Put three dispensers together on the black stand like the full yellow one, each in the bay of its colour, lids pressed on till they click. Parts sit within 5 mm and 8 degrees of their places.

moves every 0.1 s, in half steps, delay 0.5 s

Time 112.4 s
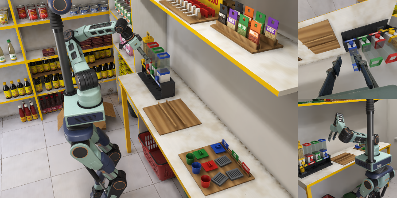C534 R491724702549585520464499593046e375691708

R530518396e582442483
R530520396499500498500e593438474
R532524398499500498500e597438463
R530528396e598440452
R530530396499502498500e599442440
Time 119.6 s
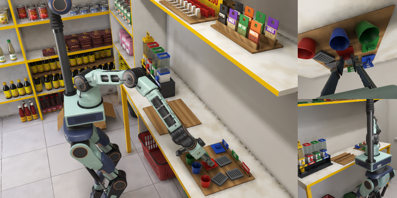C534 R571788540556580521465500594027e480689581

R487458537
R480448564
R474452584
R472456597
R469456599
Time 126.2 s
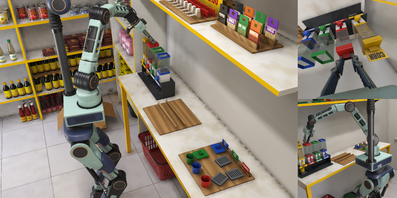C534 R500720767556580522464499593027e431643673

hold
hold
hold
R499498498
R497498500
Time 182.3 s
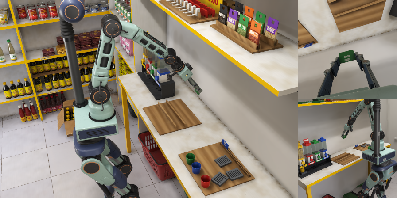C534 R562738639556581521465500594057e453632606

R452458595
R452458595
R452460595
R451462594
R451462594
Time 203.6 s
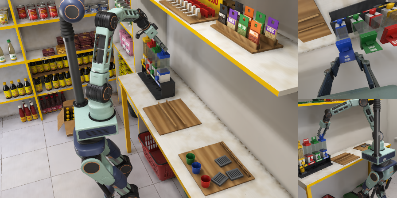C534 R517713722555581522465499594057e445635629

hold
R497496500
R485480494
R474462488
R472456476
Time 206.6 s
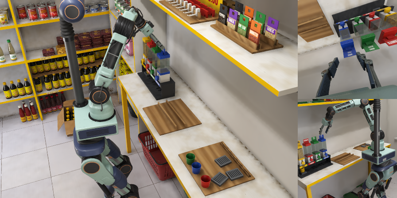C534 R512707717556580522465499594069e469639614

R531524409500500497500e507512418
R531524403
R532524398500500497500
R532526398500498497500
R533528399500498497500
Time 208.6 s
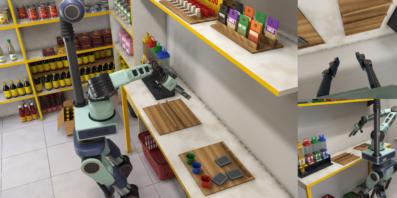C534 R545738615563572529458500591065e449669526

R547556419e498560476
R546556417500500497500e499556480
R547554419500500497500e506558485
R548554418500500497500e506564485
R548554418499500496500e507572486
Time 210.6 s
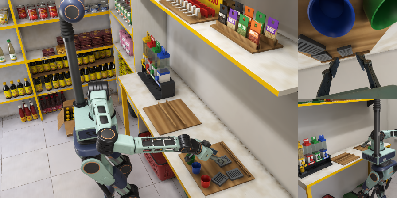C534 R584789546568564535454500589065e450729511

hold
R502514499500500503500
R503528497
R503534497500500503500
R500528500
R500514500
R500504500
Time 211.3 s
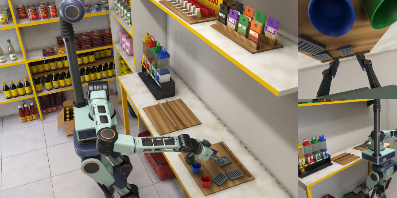C534 R584789546568564534455500589065e450728511

hold
R500500500500500500483
hold
hold
hold
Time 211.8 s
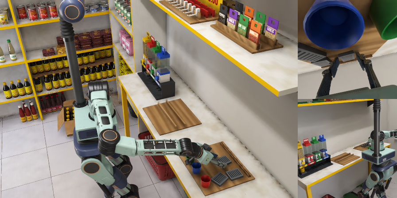C534 R585795545567566534455500589065e452731512

hold
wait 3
R500498500
R500490500500500500492
R500478500
R499468498e497482497
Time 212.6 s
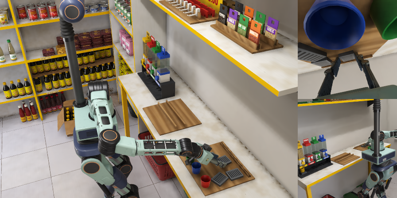C534 R585795545567566534455500589055e452731512

R499466498e495482497
R500478500e496492498
Re500498500
hold
hold
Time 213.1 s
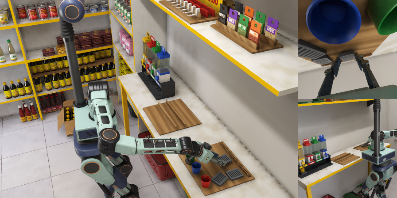C534 R585793545567566534455500589055e452729511

hold
hold
hold
hold
hold
R492476509
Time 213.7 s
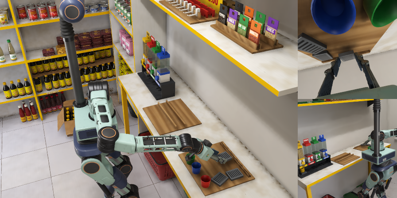C534 R585788545567566534455500589055e452727511

R485450523e488462495
R474434540498502501500
R464432559
R455432571e476424499
R454436575502500499500e477432504
R454438575e479424510
R453436578e483422514
R455436577501500502500e486428517
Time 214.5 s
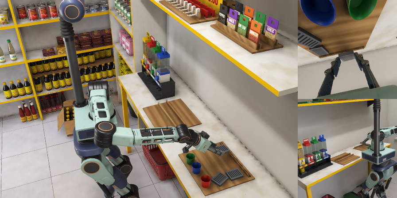C534 R581778552567566533456500590055e449719510

R456436579e488432520
R459438582e494436524
R460440583500500500500e498440525
R464446585e505448525
R465450592502502499500e515452527
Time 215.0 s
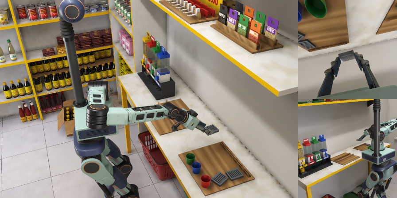C534 R568760572568566533456500590055e444696512

R468456595
R468462595
R467468598
R469472599
R467474601501500502500
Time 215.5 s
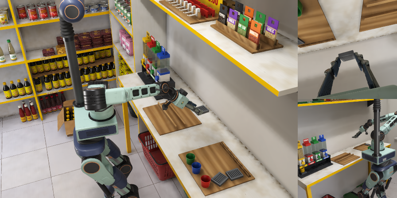C534 R557744595568566532457501590055e443678519

R466476602
R463482602
R461488600502500499500
R457492598
R455496598
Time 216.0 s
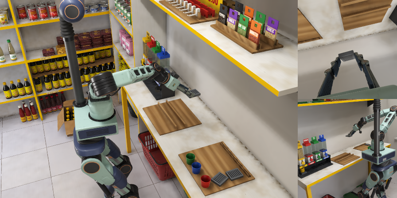C534 R550735619568566532458500591055e452666528

R449506595500500500500
R444514592
R440520587
R435526581501502502500
R428532576
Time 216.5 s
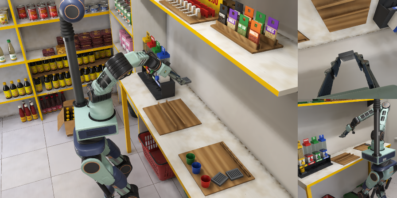C534 R538731650569565531459500591055e467655546

R423536573
R422538568500500500500
R420540567
R419542565
R421544564500500503500
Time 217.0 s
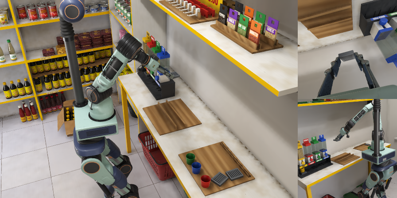C534 R522736673569565531460499592055e476645574

R422548566
R426552567500500500500e519556625
R430556569e513566625
R438560573e501568617
R448562575e492572609
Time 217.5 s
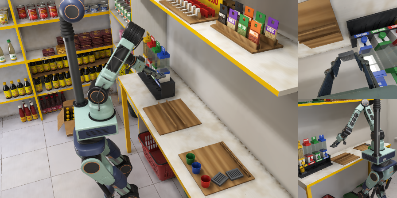C534 R502747692570565530461499592055e480644606

R458564577501500502500e490574597
R467564582e488576586
R477562587
R485558591
R493552595501500502500
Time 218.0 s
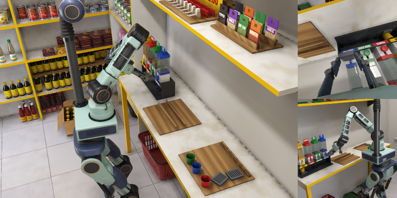C534 R484762711570565529462500593055e484659640

R503548600
R510544599e479566544
R523538596e484568537
R533534590503498500500
R541526567
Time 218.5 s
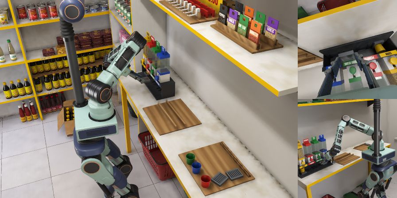C534 R477779734570565528463500593055e479679663

R541516546
R528504524
hold
R503498500
hold
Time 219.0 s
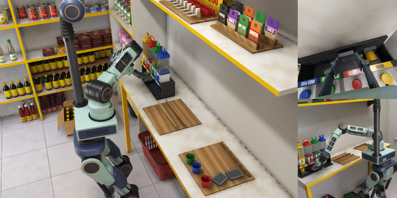C534 R482789757571565527465500594055e473697675

R503500500500502500500
R504502499
R507506496500502500500
R514510498
R519510505
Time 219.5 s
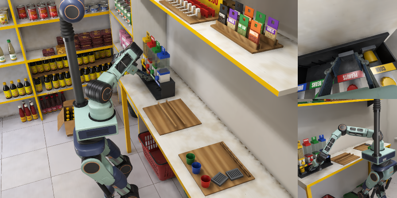C534 R487791763570565528464499593055e473700676

R521508509
R519504507
R512504505
R508504504500500500500
hold
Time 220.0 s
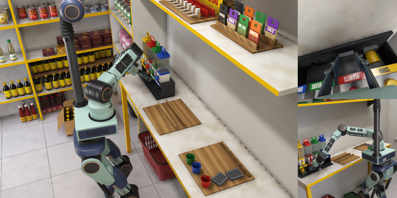C534 R489793762571565527465499594055e473701676

hold
hold
hold
R500500500500500500512
hold
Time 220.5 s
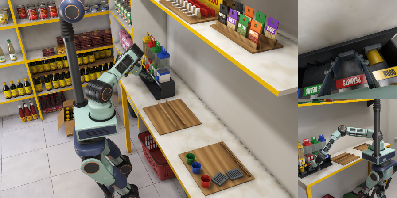C534 R494794764571565527465499594055e474703676

hold
hold
hold
hold
R488494495
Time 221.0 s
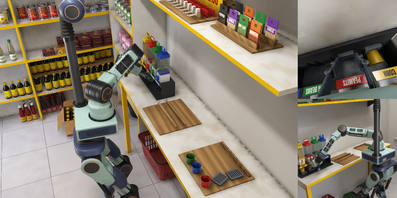C534 R494794764571565527465499594055e474703676

R468480487
R459474482498504501500e492480499
R465476477497512505500e493488501
R482486463495520509507e503490495
R498488439496528514500e518482485
R512492414496532517500e537476472
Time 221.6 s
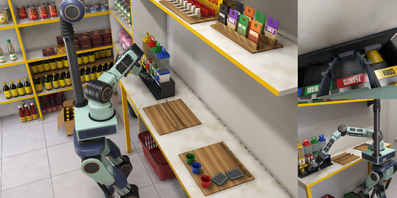C534 R492793763571565527465499594067e474702676

R519494398497532518500e550470460
R524496391497532515500e555468451
R525496387497530515500e557468444
R524498389499530517500e558470438
R527498389500534518500e557472434
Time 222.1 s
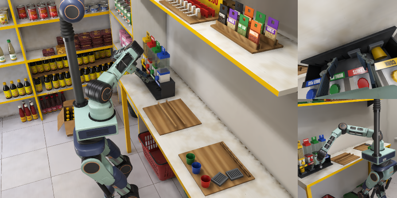C534 R486788752568572514481499598074e474698675

R527498389500536518500e555474428
R526496392501534517500e554474421
R526498394503534519500e551478415
R527498399505536519500e546478409
R531498401505536519500e541478403
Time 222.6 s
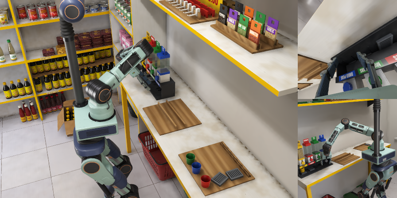C534 R492787722558582496509499600074e489689660

R537498404507536518500e537482398
R542498407507536518500e533486394
R548500410509534516500e525490390
R550498414510534515500e518492388
R551500415510534515500e511494389
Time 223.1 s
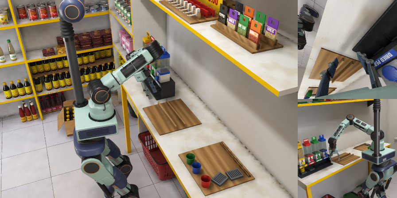C534 R499787694540590484540499592074e503682638

R554500418512534514500e504498387
R555500420513534512500e497502388
R554500418513534512500e490504388
R554500421513532510500e483506396
R552502422515534508500e478510399
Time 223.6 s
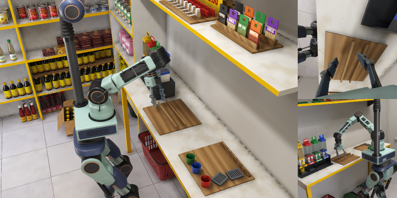C534 R511786670520597483567499574074e510677608

R551500421515534508500e473512403
R551500421516534507500e468514406
R549500422518534506500e464516410
R548500420517532504500e462518417
R548500420517532504500e458520423
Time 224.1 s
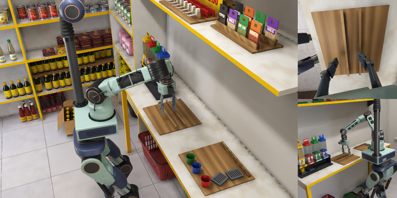C534 R524786649506599491585500552074e508678578

R550500419518534503500e457524427
R548500418518534503500e454524429
R547500416518534500500e453526435
R548502418517534499500e454528442
R548502418517534499500e456532448
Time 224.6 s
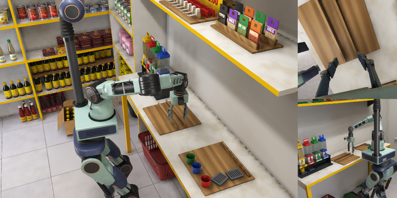C534 R539786626499600508598500520074e499682552

R548500418517532496500e453530450
R550500416516534494500e456530456
R547500416516534494500e461532463
R547502416518534493500e459534464
R547502416516534491500e459534467
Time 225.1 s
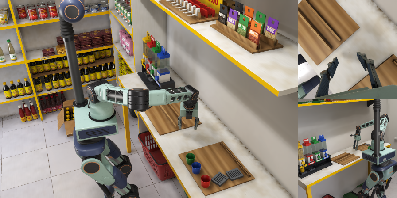C534 R552786603503597526599500488074e486689534

R546502415516534491500e463534471
R547500413515534490500e464530476
R546500412514534488500e465536477
R546500409514534488500
R548500402512534487500
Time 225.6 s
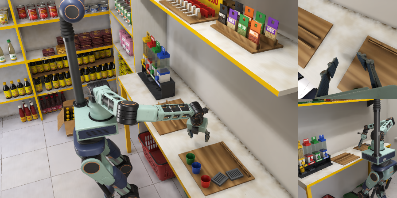C534 R565786579518591538590500457074e474699522

R550500401511532485500e478538487
R550500401511532485500e478538490
R547500400511534485500e485538492
R542502407510534484500e482536491
R537506419507534484500e479528494
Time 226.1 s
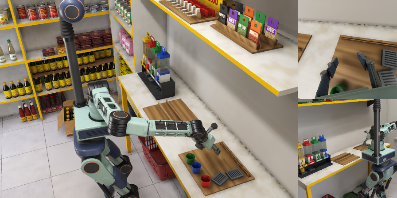C534 R577786555539582542573500431074e465708516

R528512440506530485500e482522494
R517512465505524488500
R507510486504516492500
R503504497
R500500500499502498500
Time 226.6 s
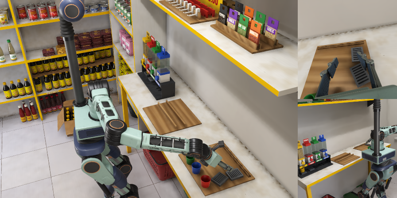C534 R589786528561571535549500413074e460719513

hold
R500500500
R504508502
R509522508
R508532509500498497500
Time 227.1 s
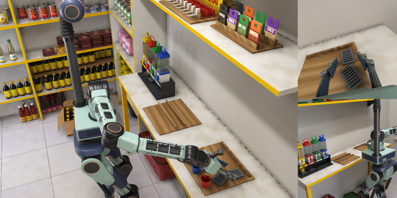C534 R592788521572565527535500406074e457722512

R504532505
R500522500
hold
hold
R500500500500500500474
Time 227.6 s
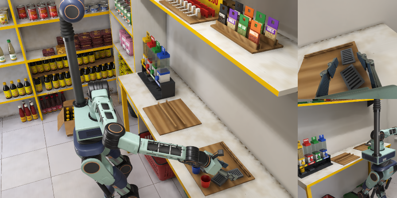C534 R593791523572565526535500406074e458723513

hold
hold
hold
hold
hold
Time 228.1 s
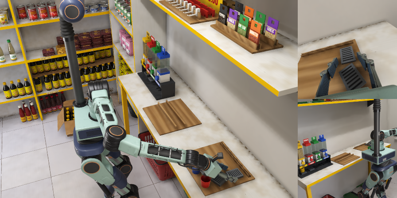C534 R593795523572564527535499406074e459727513

R500498500500500500492
R500488500
R500476500
R500468500e493482498
R500468500e493484498
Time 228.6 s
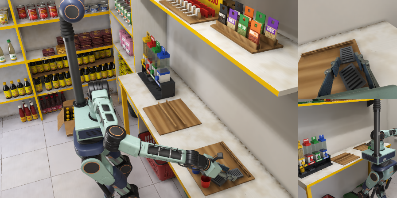C534 R593795523572564527535499406055e459727513

R500478500e499486498
Re497494500
hold
hold
hold
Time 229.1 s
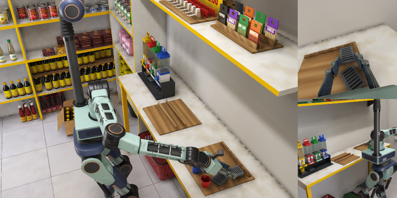C534 R593791523572564527535499406055e458724513

hold
R492490522
R486482548
R479484578
R473492598
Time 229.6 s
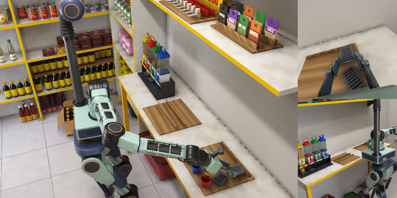C534 R593788523572564527535499406055e458722512

R468498611e526384525
R466500609e546370545
R465500605
R465500605
R464498606501500502500e551420567
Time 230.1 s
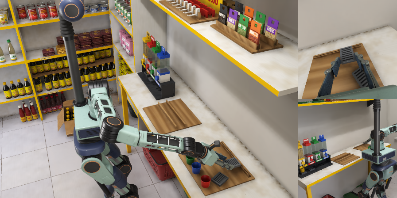C534 R590786535573564527535499406055e457714512

R464498606e548434567
R462498605500500503500
R461498606
R460500604
R457500604
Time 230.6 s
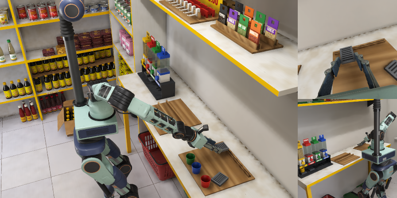C534 R581785565573563527535499406055e469682525

R457500601
R456500603e539478574
R456500603e539484577
R455498605e537490576
R455500605e536494574
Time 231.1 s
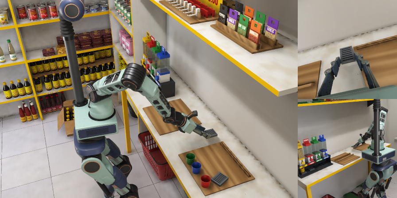C534 R572785590572564526535500406055e482667544

R456500603e533498577
R453498602e530502579
R451496601e528504581
R449498601e525508583
R446500598e521512584
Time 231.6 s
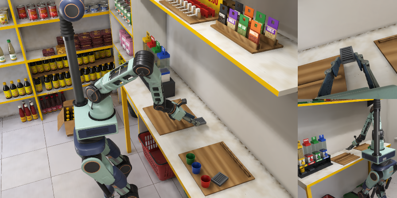C534 R560785618572564526535500406055e492662564

R441500594
R435500591
R429500586
R425500581
R420500575
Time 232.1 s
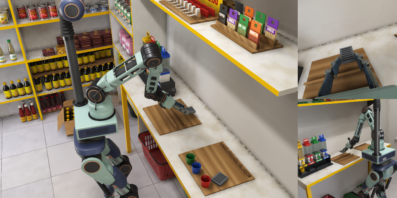C534 R546784649572564527535500406055e501663586

R413502568
R406502556
R400500545
R397502542
R402502548
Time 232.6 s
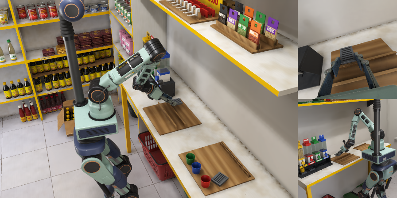C534 R530784671572564527535500406055e505667609

R419506565
R437510584
R461512600
R481512608
R496514610
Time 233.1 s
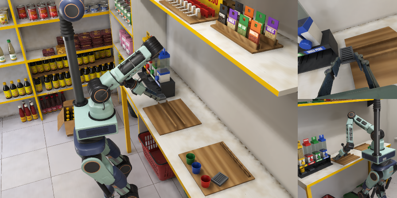C534 R504785686572564527535500406055e502675633

R506514610
R518514608
R525514602
R531514581
R532512557
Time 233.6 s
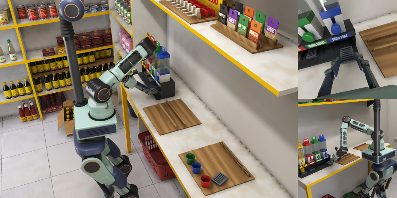C534 R489788712572564526534500406055e493684654

R522506529
R511500509503498500500
hold
R503500497
hold
